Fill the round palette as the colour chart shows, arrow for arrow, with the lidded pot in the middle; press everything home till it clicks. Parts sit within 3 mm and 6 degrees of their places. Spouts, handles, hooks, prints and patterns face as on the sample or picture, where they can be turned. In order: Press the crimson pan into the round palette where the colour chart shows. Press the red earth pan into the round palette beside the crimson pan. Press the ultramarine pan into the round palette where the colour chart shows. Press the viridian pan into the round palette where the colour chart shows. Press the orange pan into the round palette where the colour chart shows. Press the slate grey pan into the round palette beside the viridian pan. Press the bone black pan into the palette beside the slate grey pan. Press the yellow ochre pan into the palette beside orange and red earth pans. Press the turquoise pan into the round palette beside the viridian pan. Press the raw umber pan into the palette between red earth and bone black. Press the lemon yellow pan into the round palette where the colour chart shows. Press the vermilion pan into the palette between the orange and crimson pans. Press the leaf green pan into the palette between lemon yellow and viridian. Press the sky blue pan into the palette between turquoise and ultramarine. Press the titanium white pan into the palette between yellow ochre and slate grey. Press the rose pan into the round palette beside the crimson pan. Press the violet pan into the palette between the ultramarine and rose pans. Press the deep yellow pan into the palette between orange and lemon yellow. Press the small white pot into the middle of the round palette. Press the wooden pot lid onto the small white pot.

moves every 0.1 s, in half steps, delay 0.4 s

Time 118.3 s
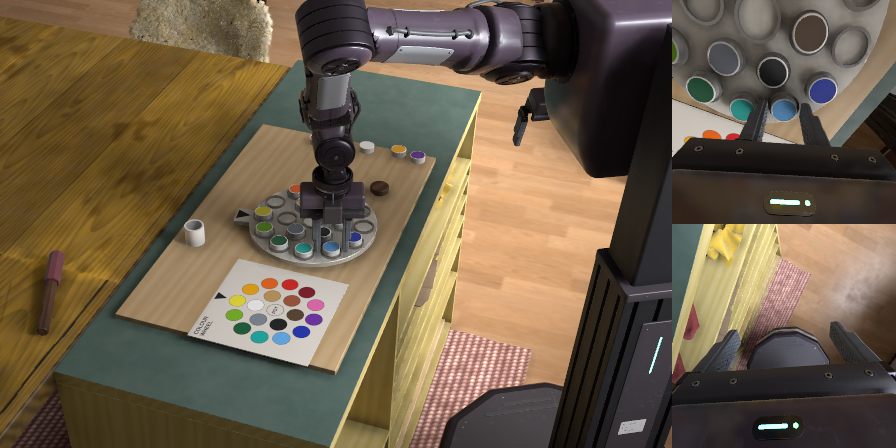C537 R612755658494596526598501520110e687732602 L505765581500600500600500502039e501639537

L515488591500504500500
L516496597500504500500
L517500598500504500500
L517502598500506500500
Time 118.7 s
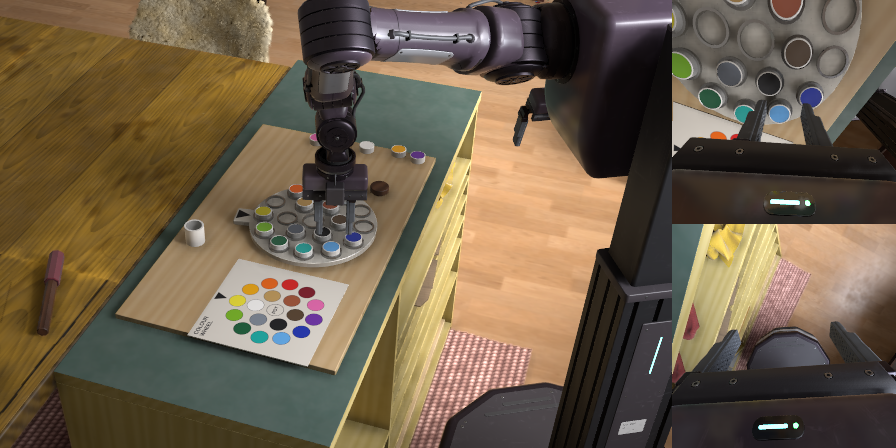C537 R612755658494596526598501520110e687732602 L506759588500600500600500499042e501638537

L517506598
L519510596500504500500
L520514598500506500500
L519516599500506500500
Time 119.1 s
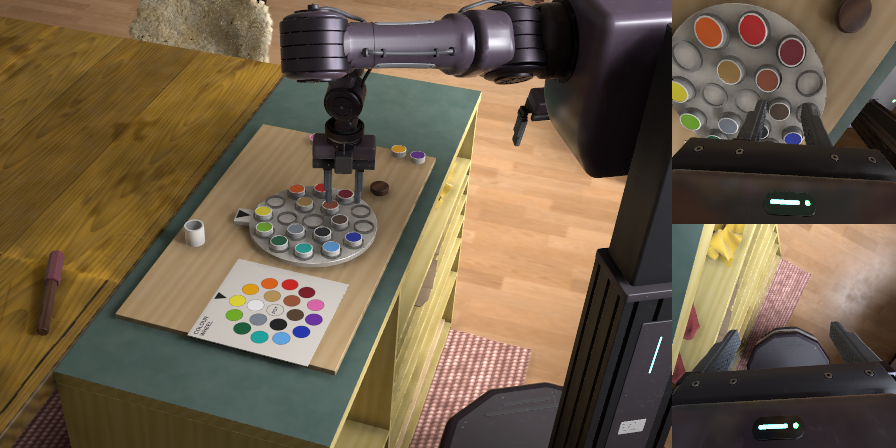C537 R612755658494596526598501520110e687732602 L511757612500600500600500495042e493653552

L517516598500504500500
L517516598500504500500e513538584
L519518596500504500500e519526589
L519518599500506500500e524512590
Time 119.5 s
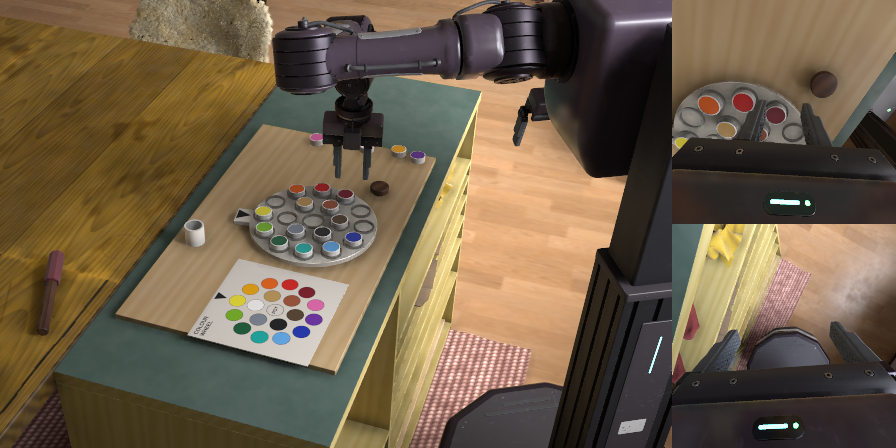C537 R612755658494596526598501520110e687732602 L516759634500600500600500492042e491667570

L520516595500506500500e526496587
L515514582500504500500e527492574
L510512566500504500500e523496553
L507510545e517498535
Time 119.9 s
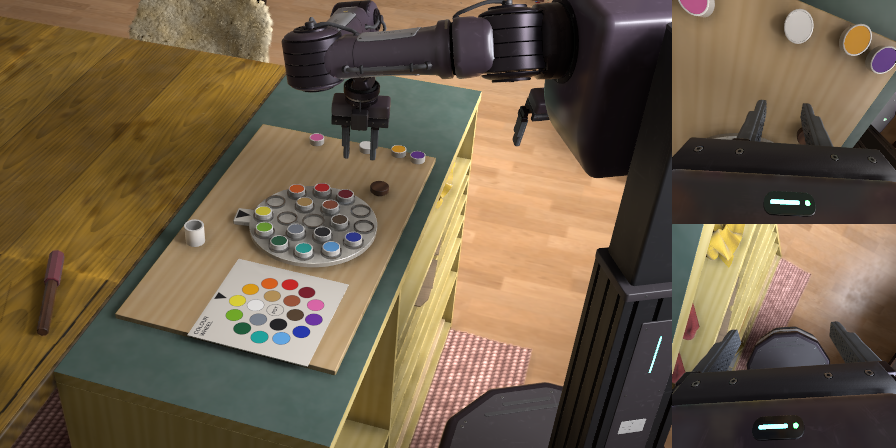C537 R612755658494596526598501520110e687732603 L520762655500600500599499488042e495674591

L502506525502502501500
L498506512
hold
hold
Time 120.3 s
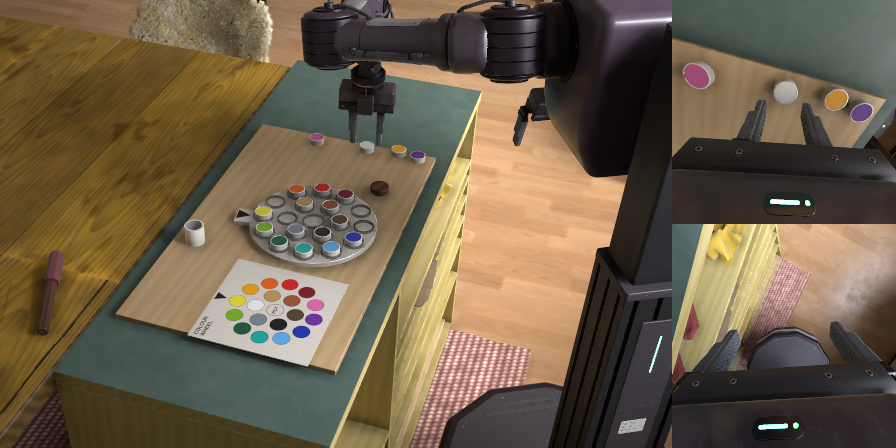C537 R612755658494596526598501520110e687732603 L523764670500600499599500485042e501674605

L500504503
hold
L497512503
L499524504
L499528504
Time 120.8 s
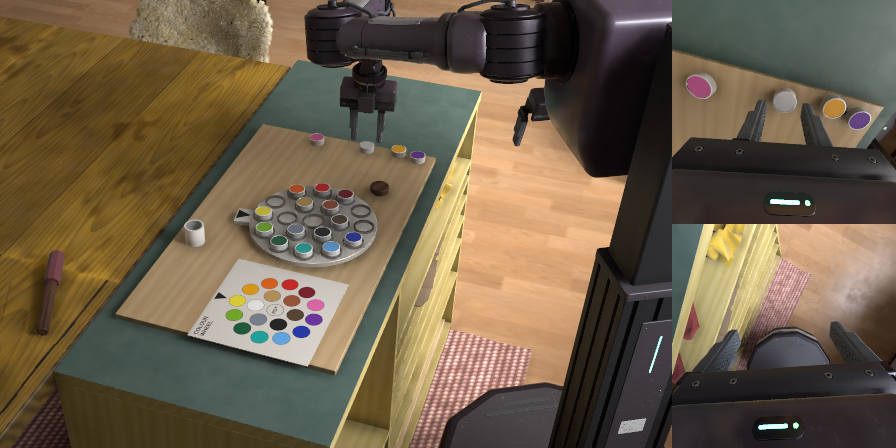C537 R612755658494596526598501520110e687732603 L523764671500600500599500485042e502674606

L497524503
L497516503498500499482
L497512503
hold
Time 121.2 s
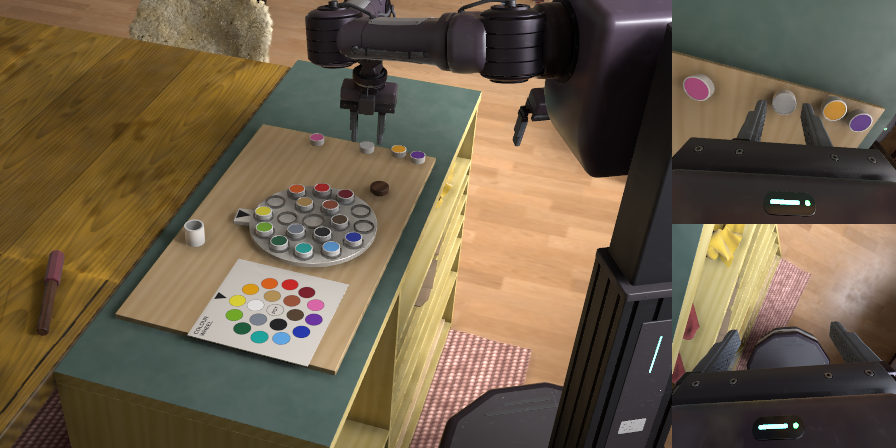C537 R612755658494596526598501520110e687732603 L523766671500600500599500484042e502675606

hold
hold
hold
hold
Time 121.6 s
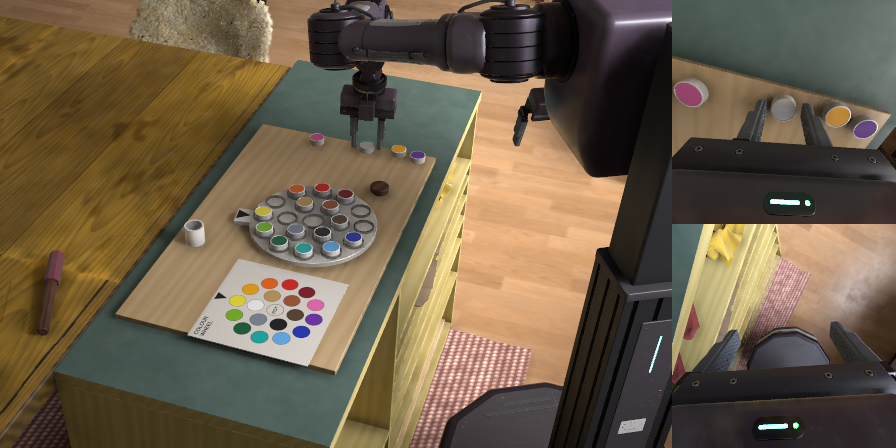C537 R612755658494596526598501520110e687732603 L523769671500600500599500484039e503676607

L499492502500500500490
L494478498500498500500
L484474482500486500500
L472476461500474500500
L456480437500470500500
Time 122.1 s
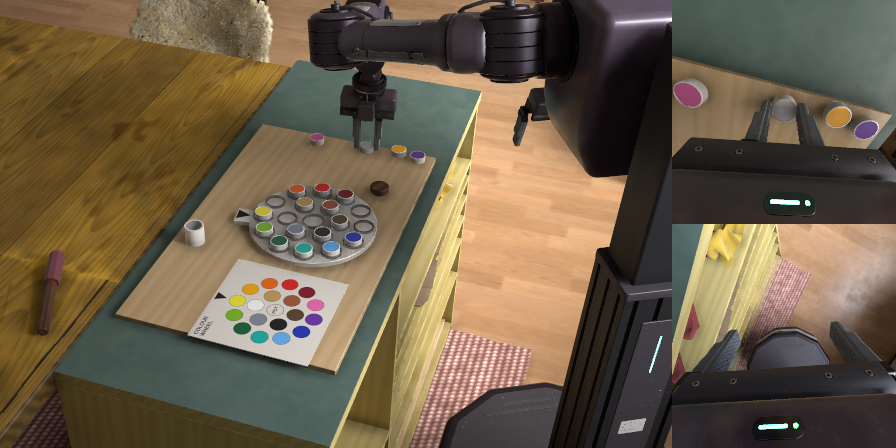C537 R612755658494596526598501520110e687732603 L523769671500600500599500484030e503676607

L446482418498470499500
L442486410498470499500
L442490410498470499500
L441492412498470499500
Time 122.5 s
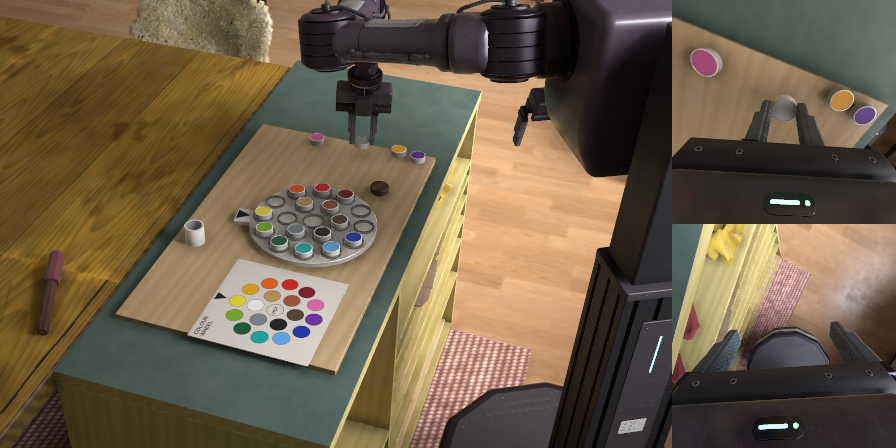C537 R612755658494596526598501520110e687732603 L519762665499600500600501498030e499674601

L441494412500470500500
L442500410500470500500
L442502413500470500500
L441506412498470499500
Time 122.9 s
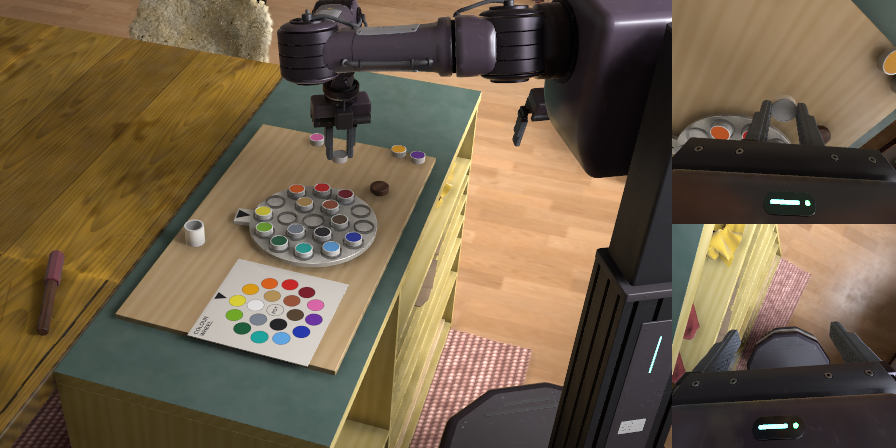C537 R612755658494596526598501520110e687732602 L505758641500600500597500524030e491667576

L442512413498470499500
L449516427500470500500e516466428
L459520443500472500500
L471524463500478500500
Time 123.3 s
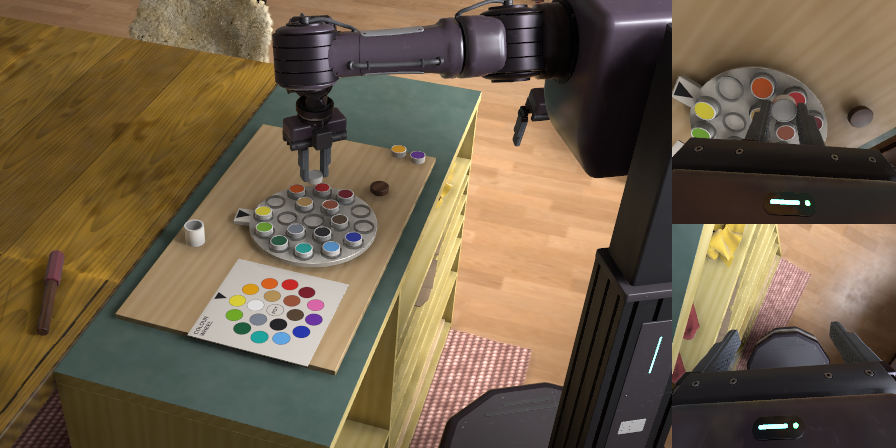C537 R612755658494596526598501520110e687732602 L495757623500600500590500543030e491660561

L482526477500486500500
L489518491500492500500
hold
hold
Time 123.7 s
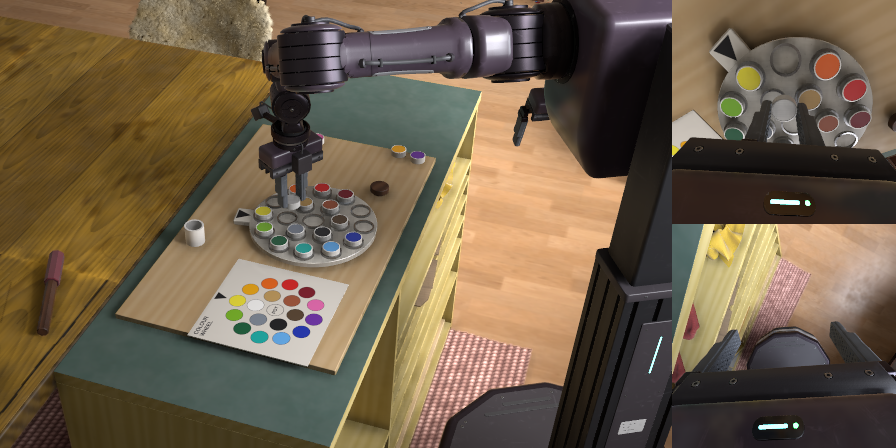C537 R612755658494596526598501520110e687732602 L485761607500600500578500563030e494654548

hold
L497510503
L497516503
L497518503
L496518502
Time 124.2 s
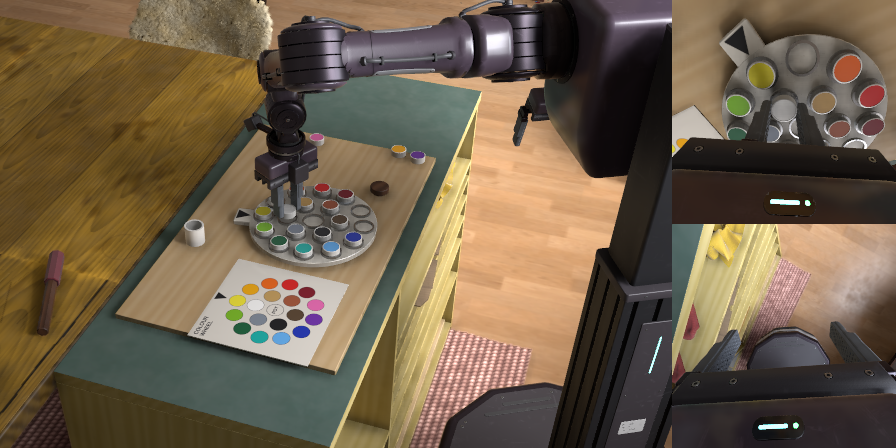C537 R612755658494596526598501520110e687732602 L484763605500600500575500566030e494654548

L496520502
L496522502
L497526503
hold
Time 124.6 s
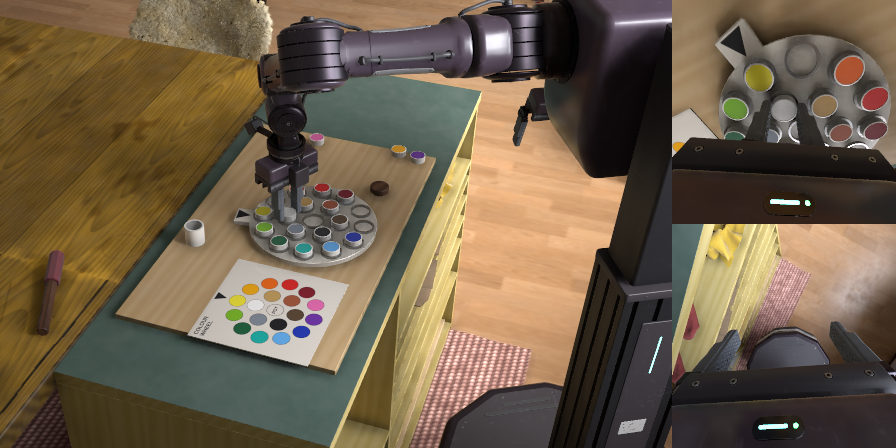C537 R612755658494596526598501520110e687732602 L484765606500600500575500566030e494654549

L497518503
L497510500500502500510
L499508502500500500508
L497506503
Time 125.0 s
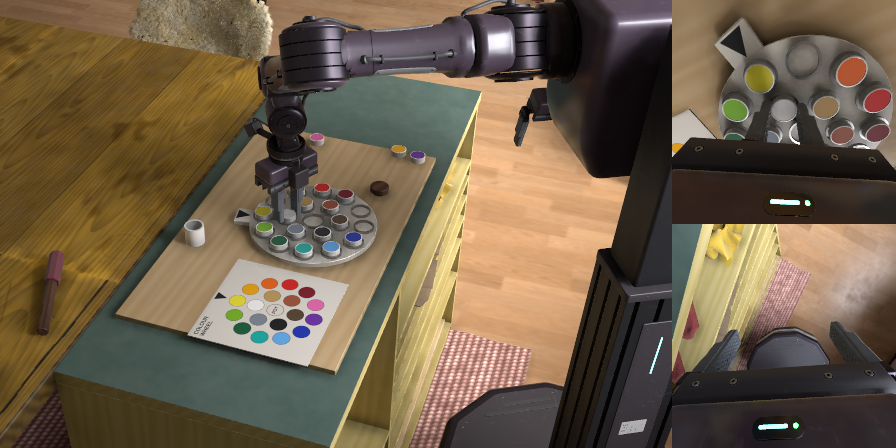C537 R613755658493596526598501520110e687732603 L484766606500600500575500566030e494655550

L497504503
hold
hold
L497504500
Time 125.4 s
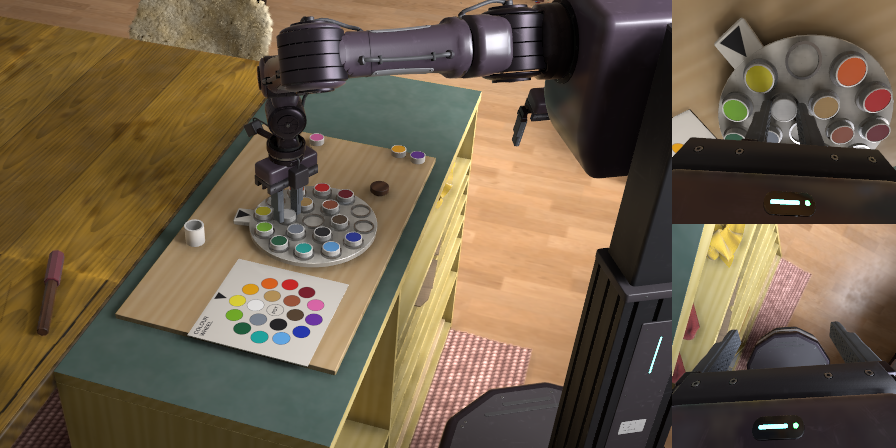C537 R612755658494596526598501520110e687732603 L484766606500600500575500566033e494655549

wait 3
L497490503
L496478507500502500504
L501474524500512500500
L507480548498520499500
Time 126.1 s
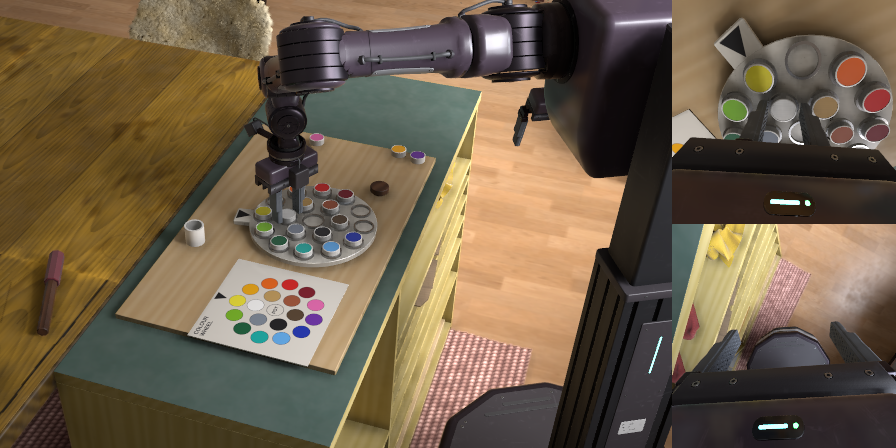C537 R612755658494596526598501520110e687732602 L484766606500600500575500566038e494655549

L511486577498524499500
L513494597500524500500
L515500604500524500500
L517504605500524500500
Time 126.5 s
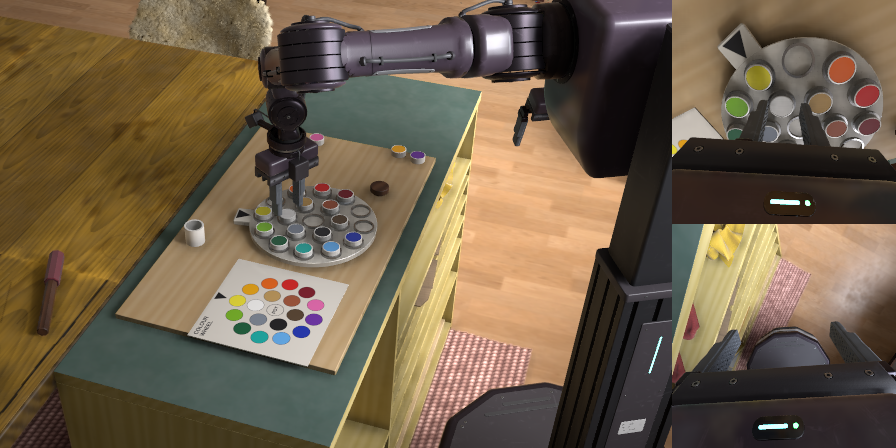C537 R612755658494596526598501520110e687732602 L485761608500600500578500563038e494654549

L515510604500524500500
L516514602500526500500
L518516603500524500500e512520583
L517516605500524500500
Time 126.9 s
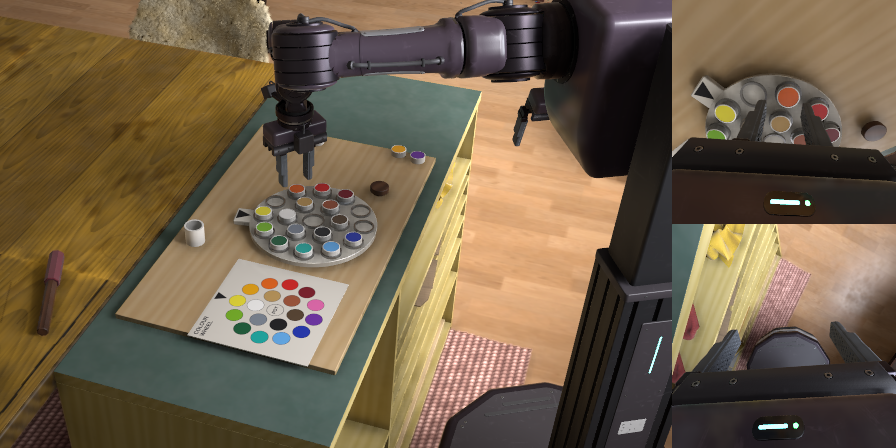C537 R612755658494596526598501520110e687732602 L488758627500600500588500548042e491661563

L515516607500524500500
L515518601500524500500
L512518588500524500500
L509516570500522500500
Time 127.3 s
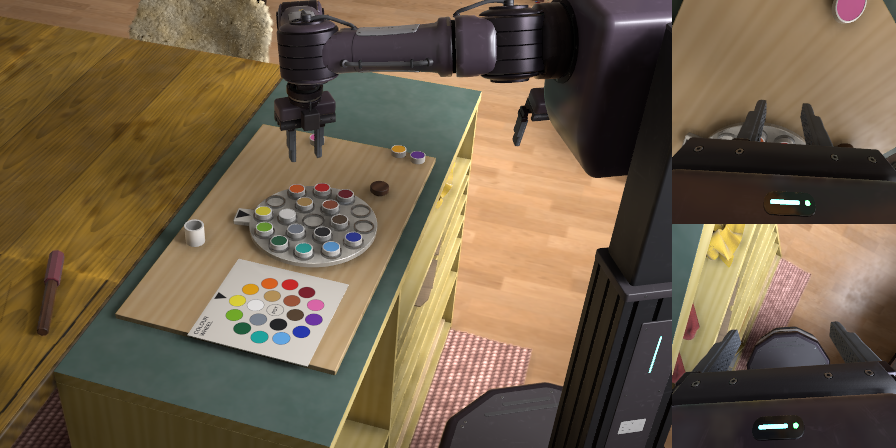C537 R612755658494596526598501520110e687732602 L492760649500600500595500530042e493669583

L504512548502518501500
L500508528502512501500
L496506515
L496506507
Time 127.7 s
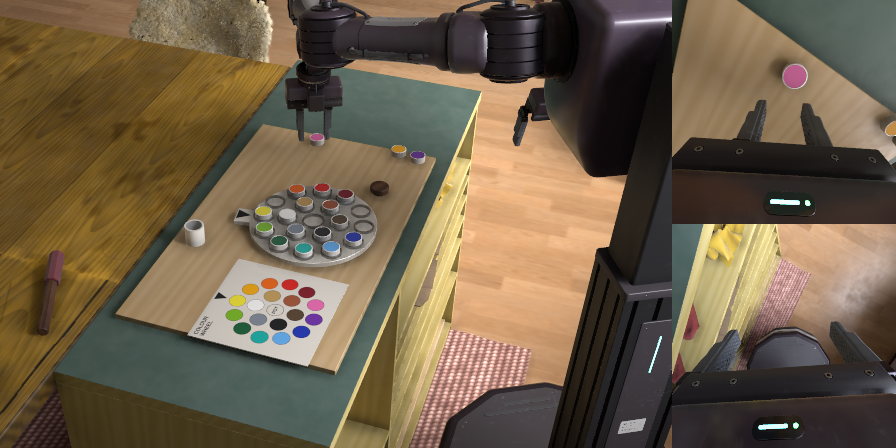C537 R612755658494596526598501520110e687732603 L496763673501600499600500509042e503674608

hold
hold
L495518506
L495530506
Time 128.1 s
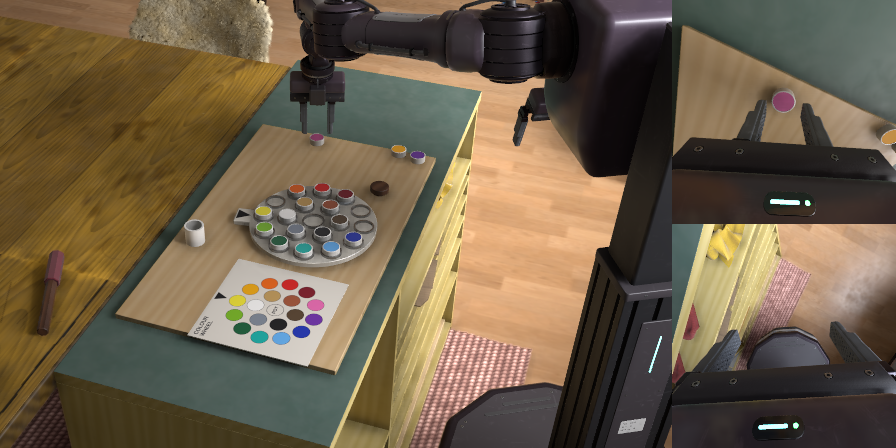C537 R612755658494596526598501520110e687732603 L497764678500600500600500502042e505674611

L498530506
L498522506498500499482
L496514505
L496510505
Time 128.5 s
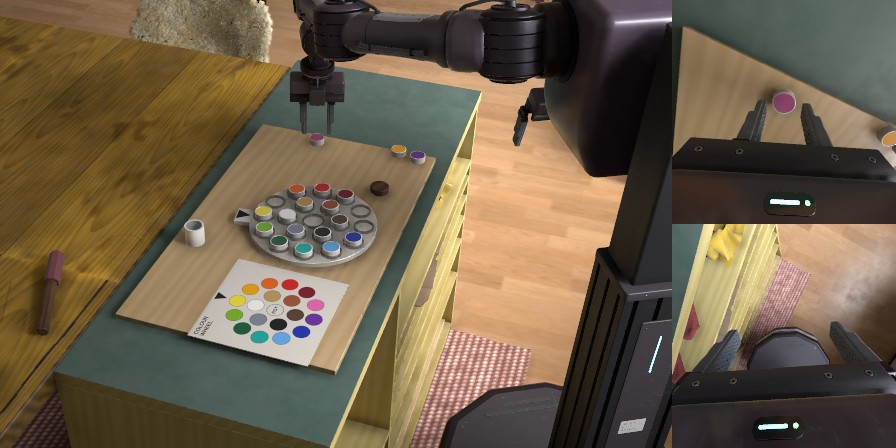C537 R612755658494596526598501520110e687732603 L497766678500600500600500502042e506675612

hold
hold
hold
hold
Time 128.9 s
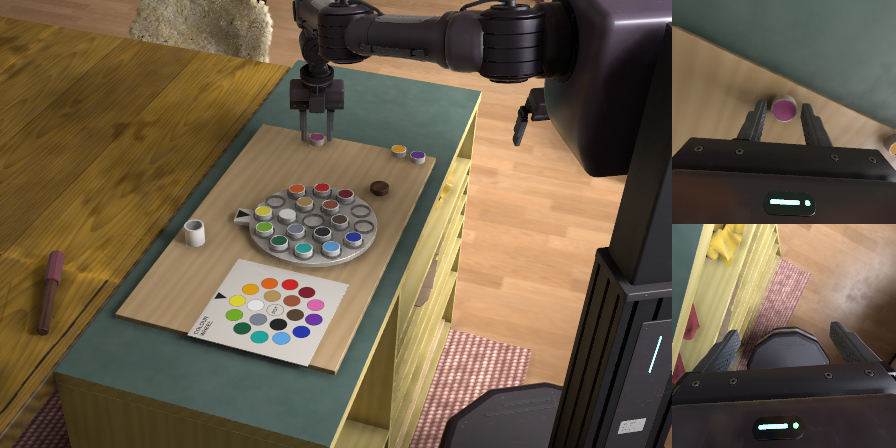C537 R612755658494596526598501520110e687732603 L497769678500600500600500502042e507676613

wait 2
L497494503500500500490
L498480499
L503472481
L509474461
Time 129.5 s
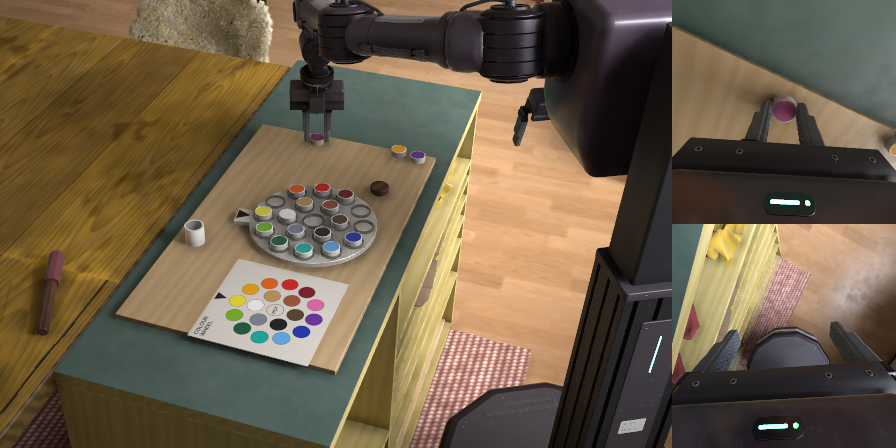C537 R612755658494596526598501520110e687732603 L497769678500600500600500502030e507676613

L517476436
L522478417e450470407
L527482408
L530486408
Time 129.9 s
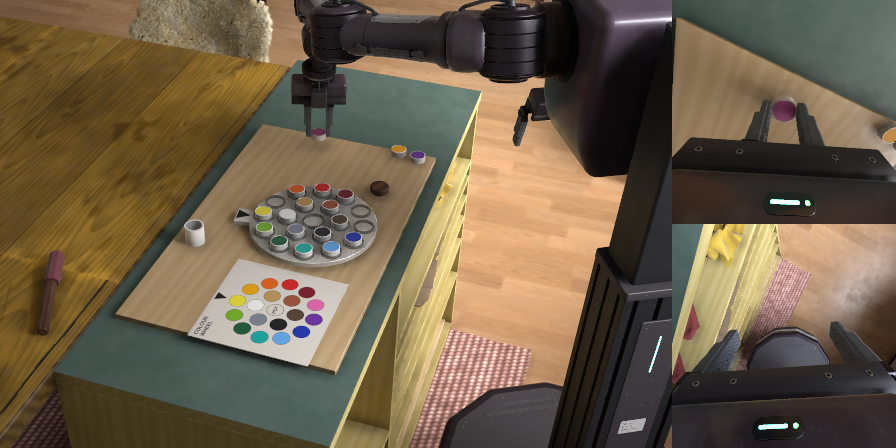C537 R612755658494596526598501520110e687732603 L498764675500600500600500502030e504674609

L529490409
L529494409
L527498408
L527504408
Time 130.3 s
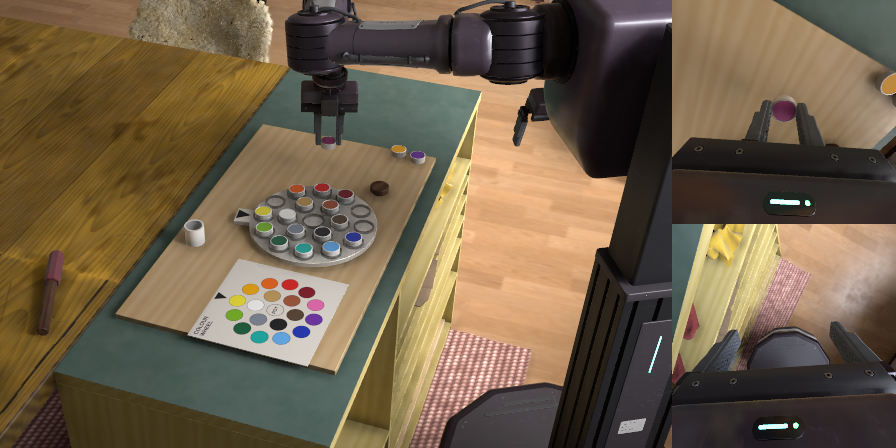C537 R612755658494596526598501520110e687732603 L504758656499600500600501502030e495670591

L529510409
L528514414
L522522424
L516528440
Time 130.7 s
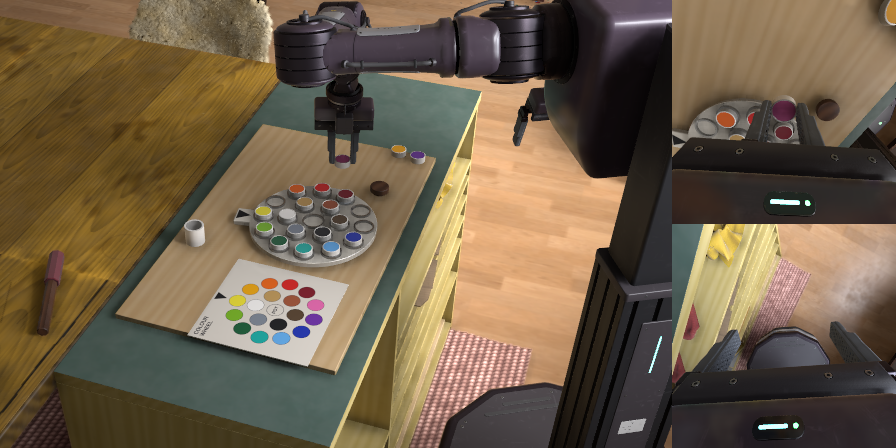C537 R612755658494596526598501520110e687732603 L512756633500600500600500502030e491664568

L511530462
L505526478
L502518491
hold
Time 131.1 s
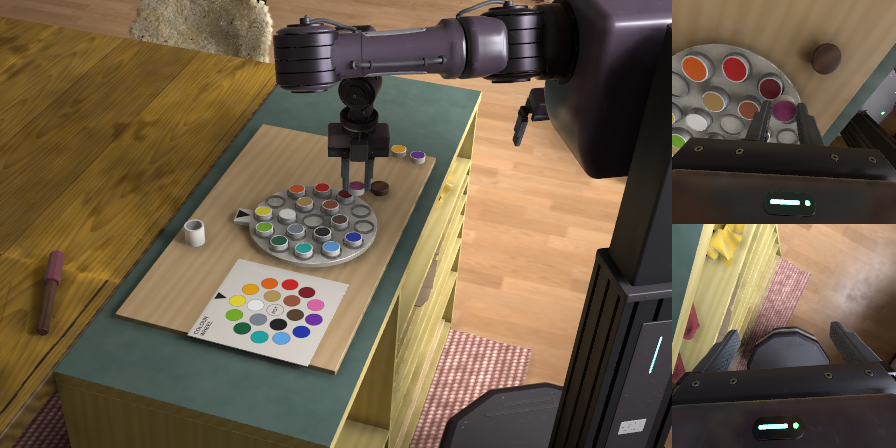C537 R612755658494596526598501520110e687732603 L517759617500600500600500502030e492659558

hold
hold
L496508502
L496514502
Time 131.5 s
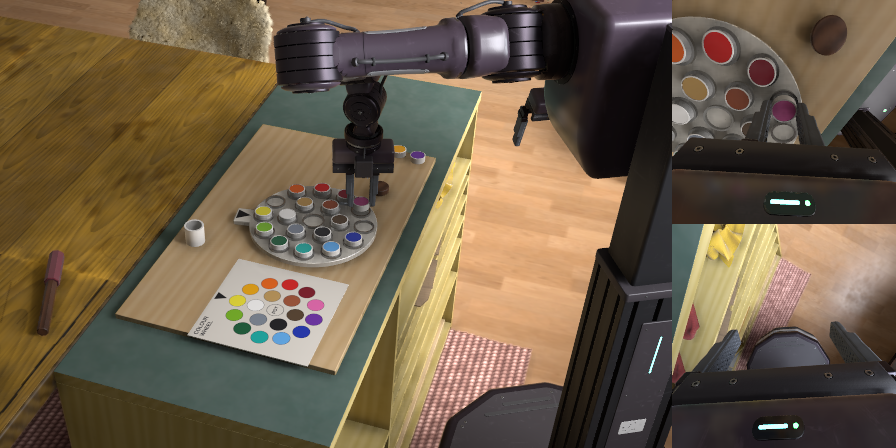C537 R612755658494596526598501520110e687732603 L519763612500600500600500502030e492658555

L497516500
L497518500
L499520502
L499522502
L496524502
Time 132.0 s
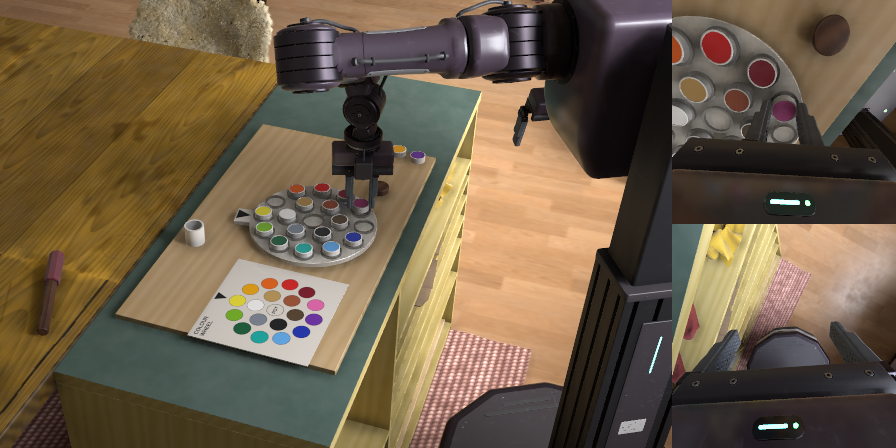C537 R612755658494596526598501520110e687732603 L519764612500600500600500502030e492658556

L496526502
L496518502
L496510502500500500512
L496506502
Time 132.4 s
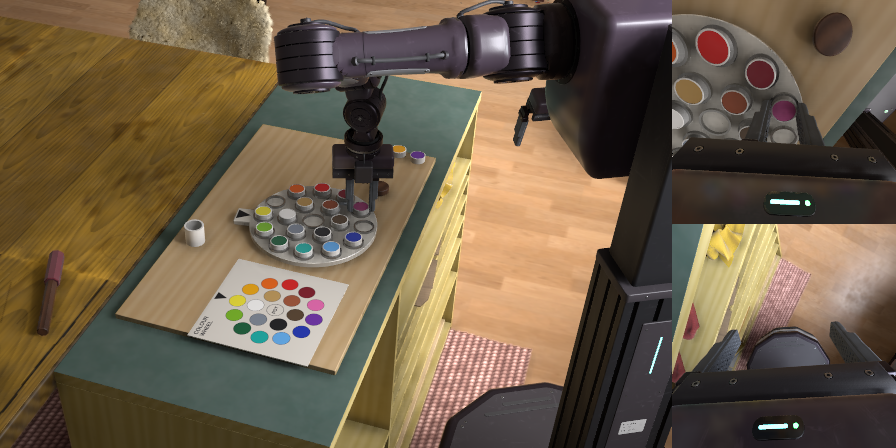C537 R612755658494596526598501520110e687732603 L519766612500600500600500502030e492659557

L496504502
hold
hold
hold
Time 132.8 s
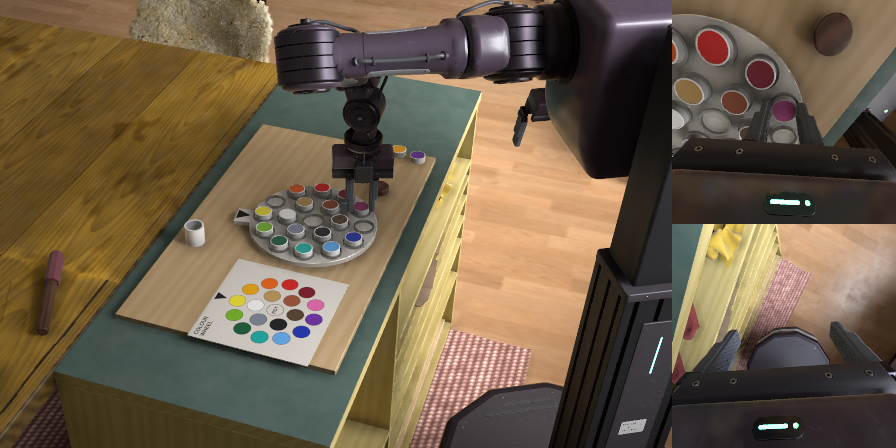C537 R612755658494596526598501520110e686732603 L519766612500600500600500502031e492659556

hold
hold
L499490502
L499478504500504500500
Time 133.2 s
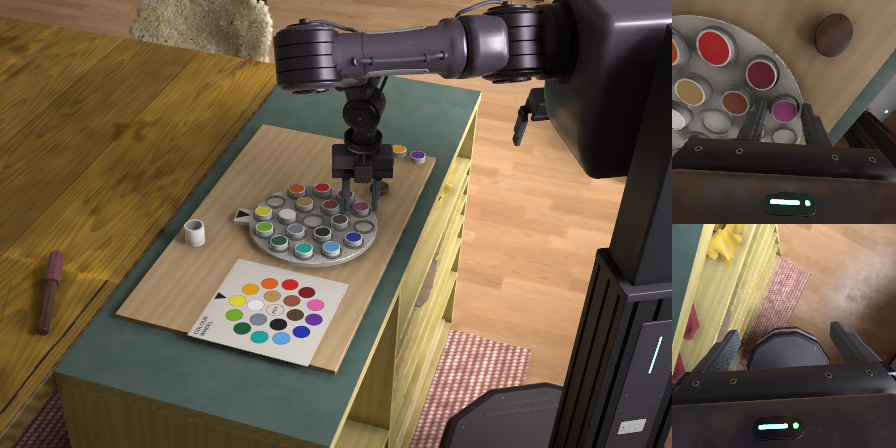C537 R612755658494596526598501520110e687732603 L519766612500600500600500502042e492659556

L506478515500518500500
L512482526498530499500
L521488541498534499500
L527494551500536500500
L532498555500538500500
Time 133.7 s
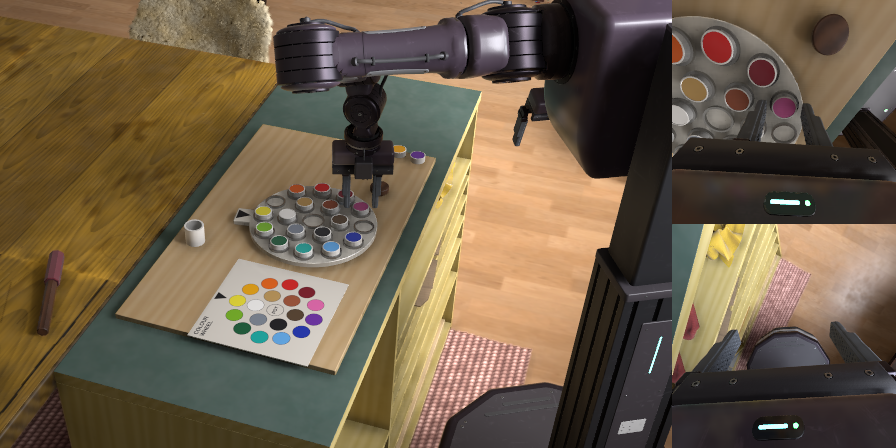C537 R612755658494596526598501520110e687732603 L519762613500600500600500499042e492658556

L530500554500536500500
L530504554500536500500e501516561
L532506555500536500500e504516564
L531508557500536500500
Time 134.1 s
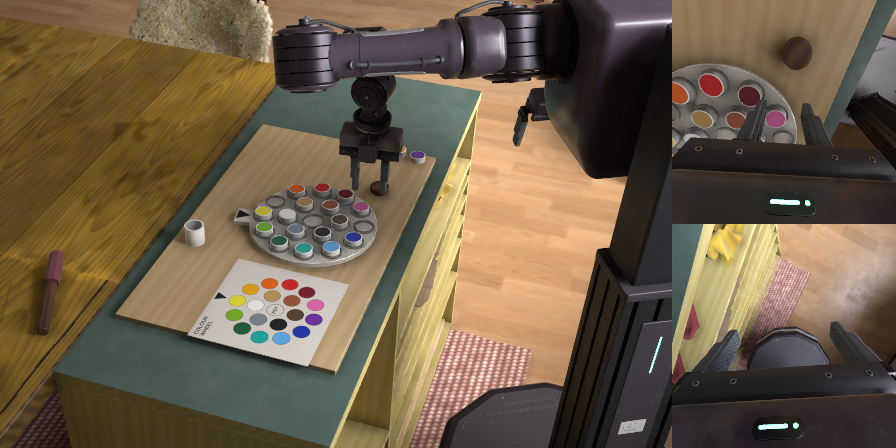C537 R612755658494596526598501520110e687732603 L525759622500600500596500472042e491663566

L530512554498536499500
L530512554500536500500
L532514555500536500500
L532514555500536500500e520504566
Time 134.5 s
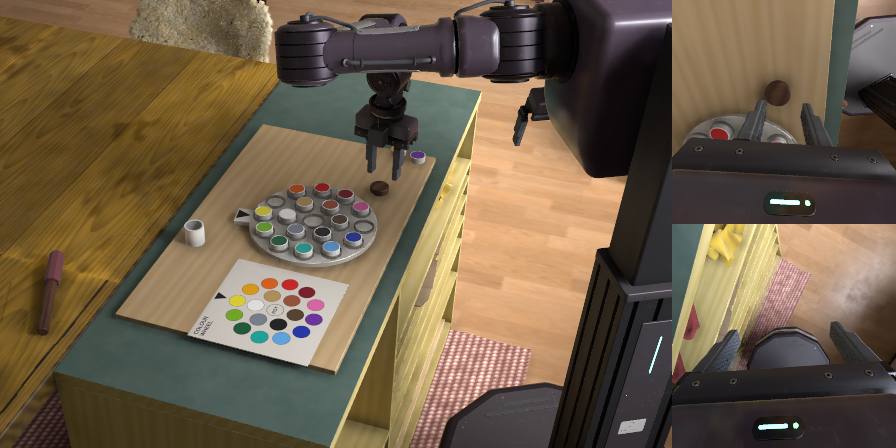C537 R612755658494596526598501520110e687732603 L532759634500600500585500447042e492668580

L533514554500536500500e523492569
L532514555500536500500e528488570
L530514554500536500500e528496560
L524512546501536498500e527500549
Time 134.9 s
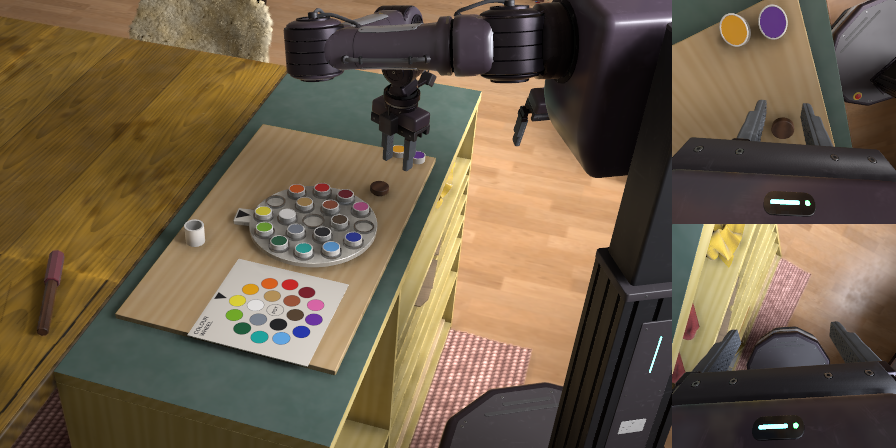C537 R612755658494596526598501520110e687732603 L538761644500600500569500428042e495672590

L519510537501534498500
L514508524500526500500
L507506514500518500500
L501504508
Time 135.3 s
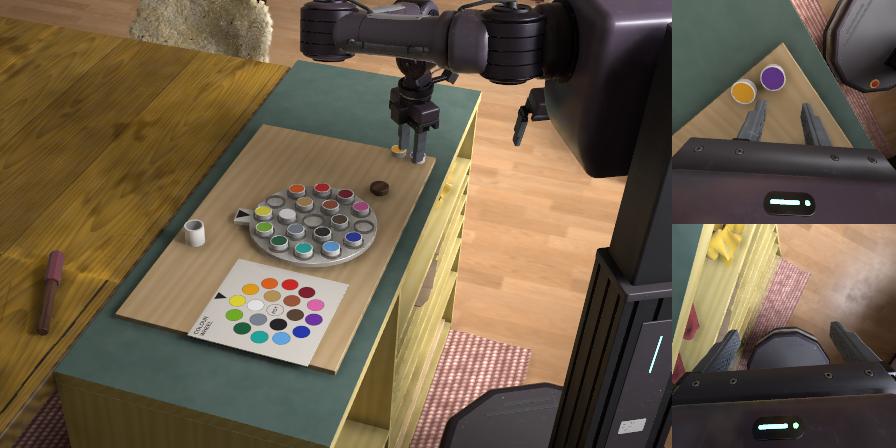C537 R612755658494596526598501520110e687732603 L546763656500600500546500411042e500671604

hold
hold
L499516502
L499528502
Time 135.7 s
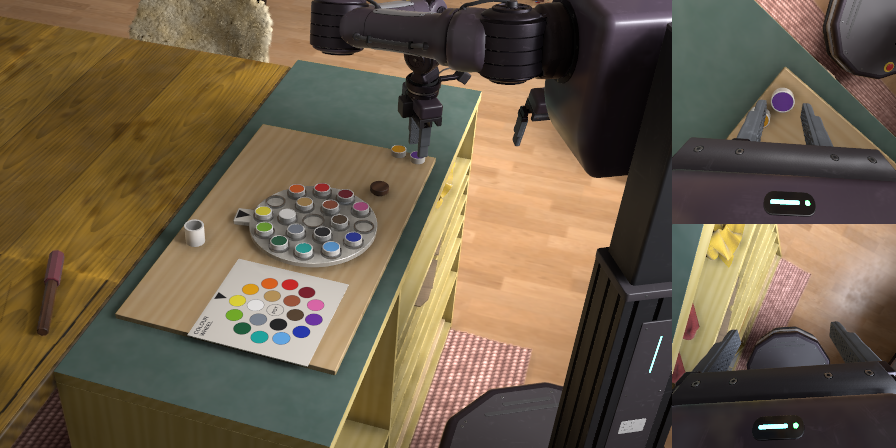C537 R612755658494596526598501520110e687732603 L549764662500600500527500404042e503671610

L499528502
L499522504500500500482
L497514503
L497510500
